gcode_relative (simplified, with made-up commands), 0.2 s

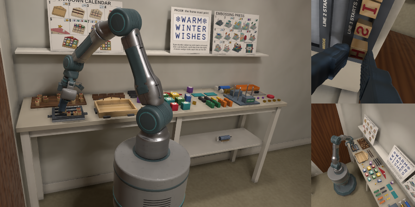R 325 431 67, -6 26 -96, -98 -20 0, 23. Base. Camera -867 211 609, 90 -21 -38, -19 -98 9

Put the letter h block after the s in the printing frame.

G91 G1 X0.8 Y0.7 Z-8.4 A-0.4 B0.8 C-0.7 S19.1
